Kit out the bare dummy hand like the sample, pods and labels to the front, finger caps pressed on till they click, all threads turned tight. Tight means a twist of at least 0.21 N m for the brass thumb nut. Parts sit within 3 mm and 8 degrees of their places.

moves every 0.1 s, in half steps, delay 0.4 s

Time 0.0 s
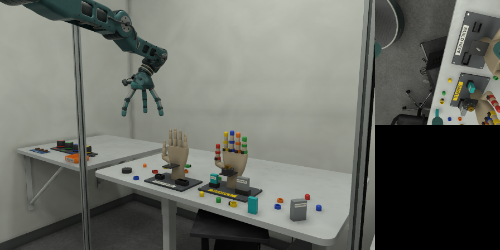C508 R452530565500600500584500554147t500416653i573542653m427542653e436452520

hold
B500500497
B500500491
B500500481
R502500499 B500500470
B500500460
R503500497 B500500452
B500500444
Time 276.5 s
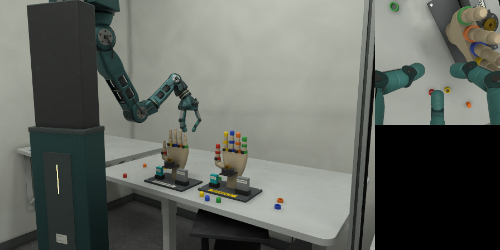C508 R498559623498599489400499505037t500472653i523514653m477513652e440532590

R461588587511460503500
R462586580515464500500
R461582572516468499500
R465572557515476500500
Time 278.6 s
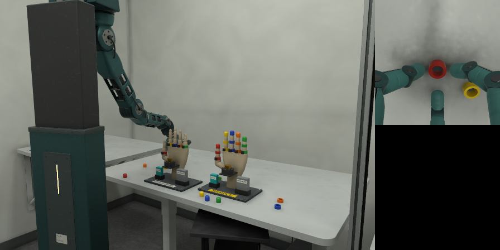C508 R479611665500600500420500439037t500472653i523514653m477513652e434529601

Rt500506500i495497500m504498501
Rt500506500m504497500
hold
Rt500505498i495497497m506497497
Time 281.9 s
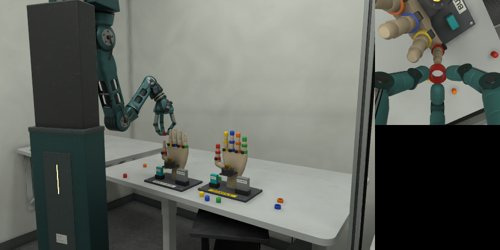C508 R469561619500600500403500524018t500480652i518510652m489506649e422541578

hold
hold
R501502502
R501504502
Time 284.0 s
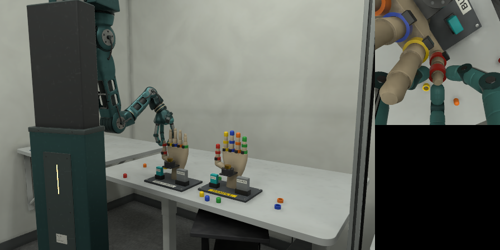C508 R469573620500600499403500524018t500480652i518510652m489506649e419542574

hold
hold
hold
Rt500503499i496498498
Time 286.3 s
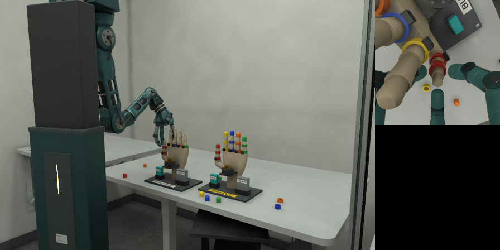C508 R469572620500600499403500524032t500475652i521512652m479512652e418542573

R520466504521512506500
R535476504534522511500
R547478503548530513500
R556474500554536513500
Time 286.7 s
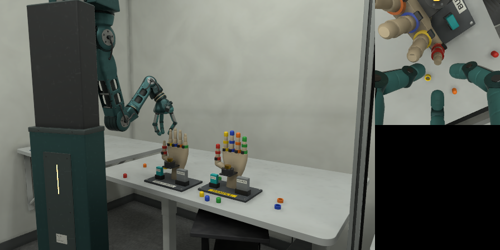C508 R469559620500600501403500524037t500473652i523513652m477513652e422540579

R559470495557540514500
R560466490557542516500
R558464485557544516500
R556464479555546517500
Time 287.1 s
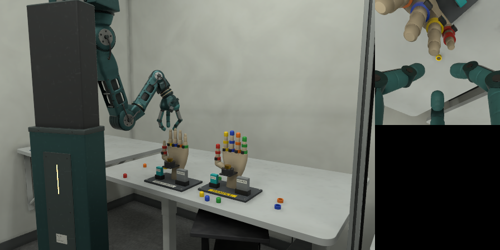C508 R476553621495596528409484538038t500472652i524514652m476514652e427540579

R554468471554546519500
R555470467553548522500
R554470463551548522500
R555472461549548523500
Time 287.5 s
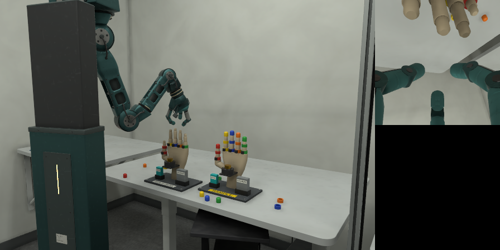C508 R489546620499576565426456551038t500472652i524514652m476514652e433539572

R556474458547550525500
R558476457547550525500
R560476455547550525500
R560478451546550528500
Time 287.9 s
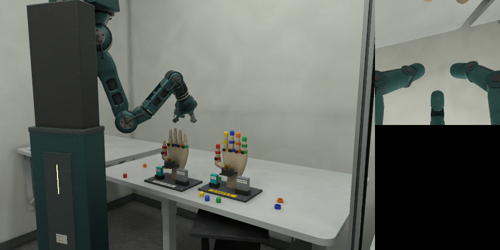C508 R501538614515549586453427550038t500472652i524514652m476514652e434540565

R564478447546550528500
R565480445546550528500
R564482443548550527500
R564484443548548529500
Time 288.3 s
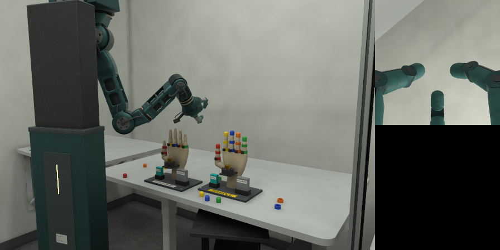C508 R514532605540524588484407533038t500472652i524514652m476514652e434540561

R562486442547548530500
R562488442547548530500
R560490442548548529500
R559494440551546531500
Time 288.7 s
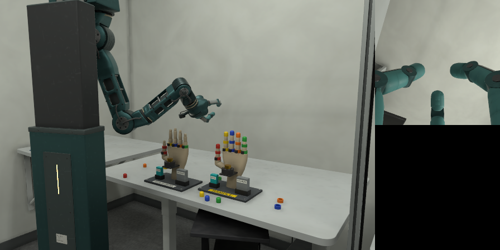C508 R528528593566507575511401500038t500472652i524514652m476514652e435540558

R556498442549544531500
R556502442549544531500
R554506442551542531500
R552508443553542530500
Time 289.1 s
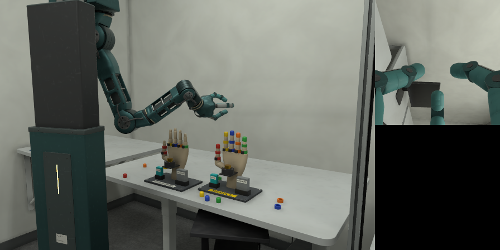C508 R541526580586502550525411461038t500472652i524514652m476514652e437539556

R548512444553542532500
R546516444553540532500
R544520445553540532500
R542522446555540529500
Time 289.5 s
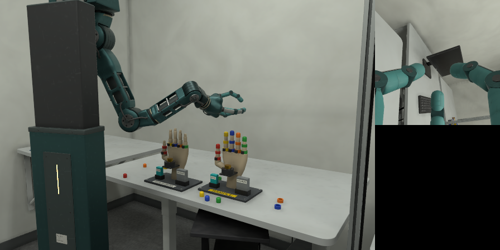C508 R553526568597510524525438426038t500472652i524514652m476514652e442537554

R539522449555538529500
R538524451555538529500
R536524452557538529500
R534526452558538526500
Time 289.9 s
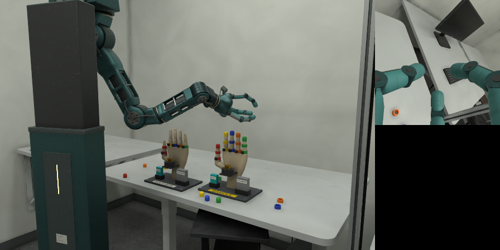C508 R563530556596527503510475404038t500472652i524514652m476514652e448534552

R531524451557538524500
R529524452557538523500
R529522452557538523500
R527522450557540523500
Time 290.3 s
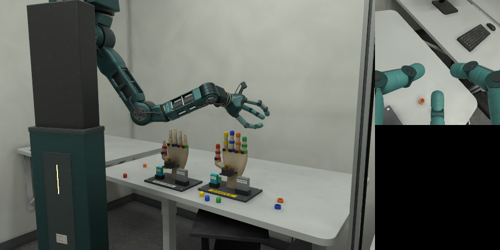C508 R570536545587548493484515402038t500472652i524514652m476514652e455530549

R527518450558540520500
R522516449558540518500
R522514447557540514500
R519512451550538512500
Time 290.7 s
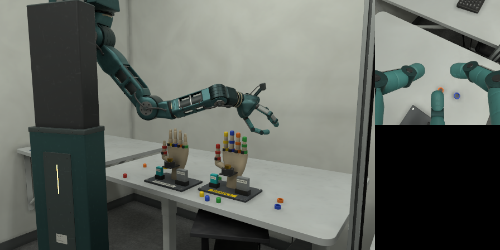C508 R576541535576565494455546424038t500472652i524514652m476514652e462524545

R514508456542532508500
R511504466531526505500
R507502475522518504500
R504500486513510502500
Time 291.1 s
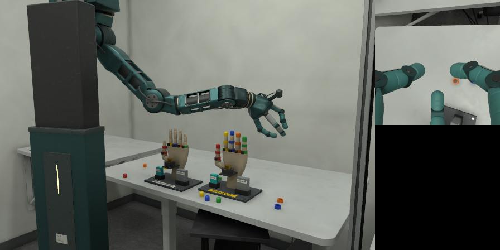C508 R581545525566575503431562463038t500472652i524514652m476514652e468517540

hold
R499502498
hold
hold
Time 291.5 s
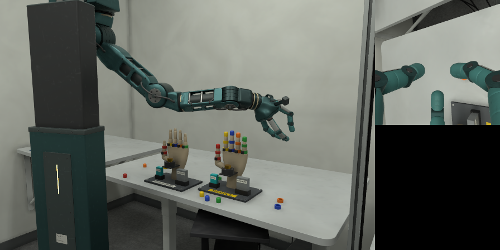C508 R583546518564577509424564488038t500472652i524514652m476514652e471512536

R498502501
R498508501e499510502
R500520500e501522502
R500530500e500532500
R501540502e500540500
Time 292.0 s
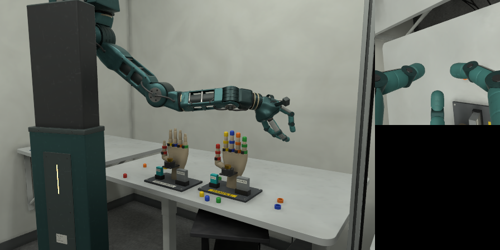C508 R583546518564576509424564490038t500472652i524514652m476514652e472511535

R500548500e500544500
R500558500e500546500
R500552500e500544500
R500546500e500544500
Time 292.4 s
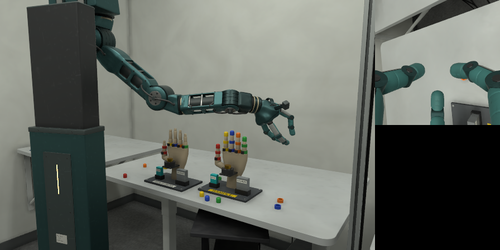C508 R583550518564577509424564490038t500472652i524514652m476514652e472515535

R500542500e500544500
R500544500e500544500
R500544500e500544500
R500542500e500544500
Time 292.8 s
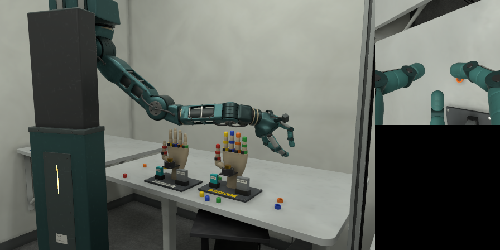C508 R583561518564577509424564490038t500472652i524514652m476514652e472524535

R500542500e500544500
R500544500e500544500
R500544500e500546500
R500546500e500546500
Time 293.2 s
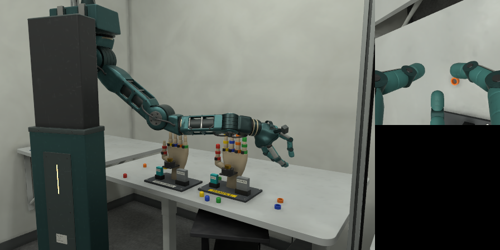C508 R583570518564576509424564490038t500472652i524514652m476514652e472534535

R500546500e500546500
R498544501e500546500
R500540500e498544501
R500542500e500544500
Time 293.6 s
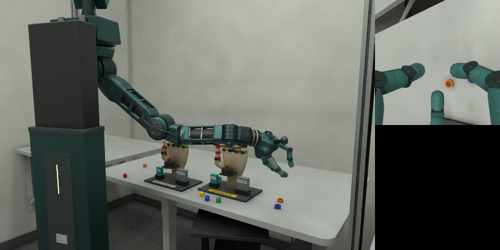C508 R583579518564576509424564490038t500472652i524514652m476514652e472543535

R500546500e500546500
R500546500e500546500
R500546500e500546500
R500540500e500546500
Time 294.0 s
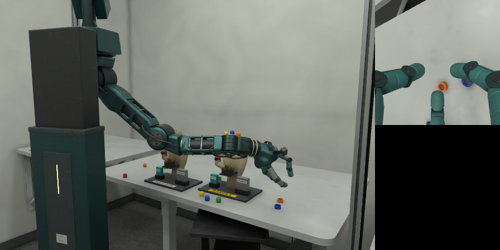C508 R583588518564576509424564490038t500472652i524514652m476514652e472552536

R498530501e498544501
R498520501e498530501
Re500512500
R500502500
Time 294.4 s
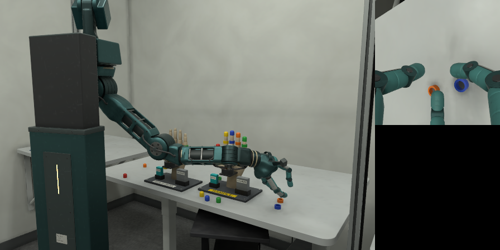C508 R583598518564576509424564490038t500472652i524514652m476514652e472562535

hold
hold
R497504503
R493508506500502500500
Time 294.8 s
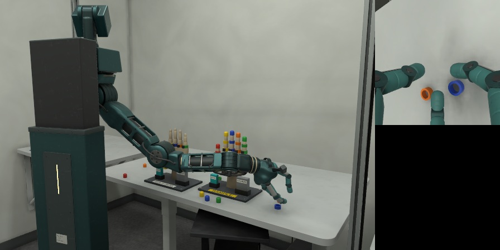C508 R583602518564576509424564490038t500472652i524514652m476514652e472568536

R489514512
R488518514
R491524511
R493526506
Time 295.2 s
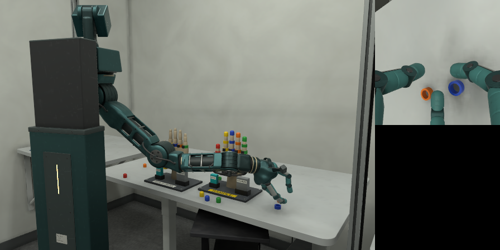C508 R583602518564576509424564490038t500472652i524514652m476514652e472568536

R497524503
R498522501
R500516500
R500508500
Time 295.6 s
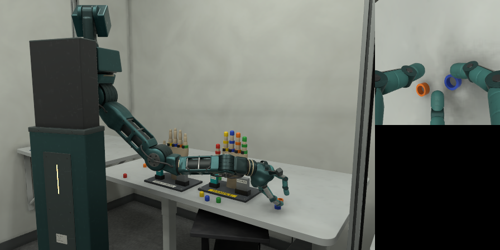C508 R581606520564576508424564490038t500472652i524514652m476514652e469571537

hold
R500502500
Rt500503500i498499500m502499500
Rt500505500i497498500m503498500
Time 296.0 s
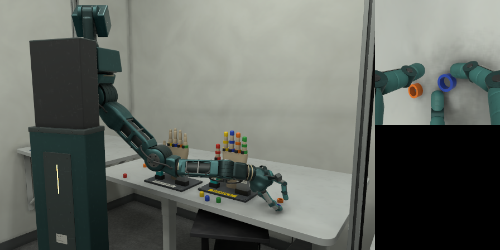C508 R581610521564576508424564490038t500472652i524514652m476514652e469572538

hold
Rt500505500i497498500m503498500
Rt500504500i497498500m503498500
Ri497498500m503498500
Rt500501500i501500500m500500501
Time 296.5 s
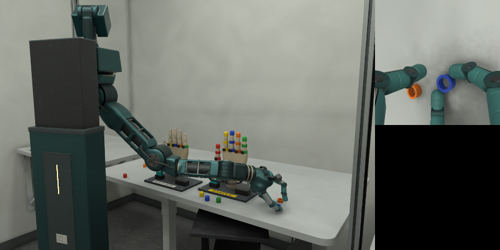C508 R581611520564576508424564490032t500476652i522512652m478512652e469572538

Rt500503498i496498498m504498498
Rt500505498i494496497m507496497
hold
Rt500503499i494496497
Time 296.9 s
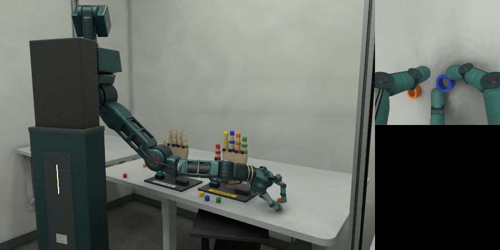C508 R581611520564577508424564490025t500480652i519511652m481511652e469572538

Ri494496498
hold
hold
hold
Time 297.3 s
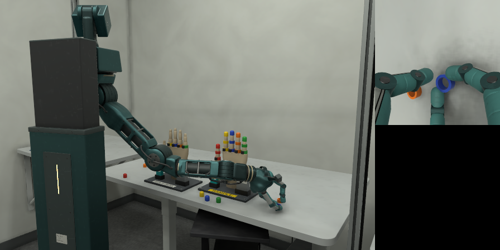C508 R581611520564576508424564490021t500485650i518510651m482510652e469572538

hold
R500488500
R497474503500498500500
R485450513510488497500
R470434526520474496500
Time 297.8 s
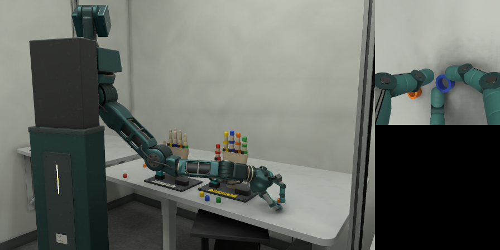C508 R581611520564576508424564490020t500486650i518510652m482510652e469572538

R452420542527460492500
R437418554528452489500
R423422565526448490500
R416428569522446491500
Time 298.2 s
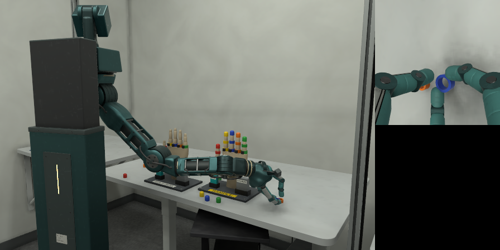C508 R579604523564575515425566489020t500486650i518510652m482510652e468572537

R411436573519446492500
R410444575515448493500
R408448578510448497500
R409448580506448498500
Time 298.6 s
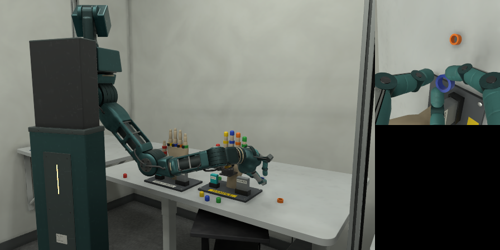C508 R565587535558566548435573478020t500486650i518510652m482510652e463575533

R412446581504448499500
R414446582502450499500
R417442584498452499500
R418440587495454497500
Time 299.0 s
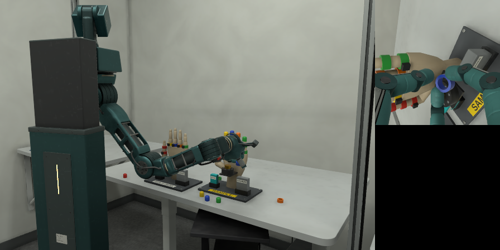C508 R546576550539559571448577463020t500486650i518510652m482510652e460577533

R420438589493454496500
R421438591490454495500
R421440591489454491500
R417444592488456489500
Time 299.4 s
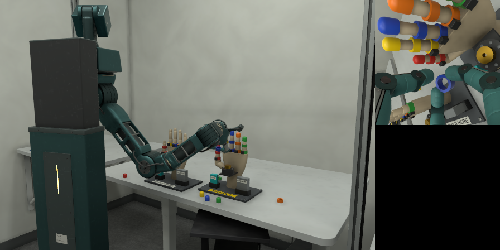C508 R528564567514560579464577448020t500486650i518510652m482510652e461578536

R414450590488456489500
R412454589488456487500
R413464580489460484500
R420476568492466486500
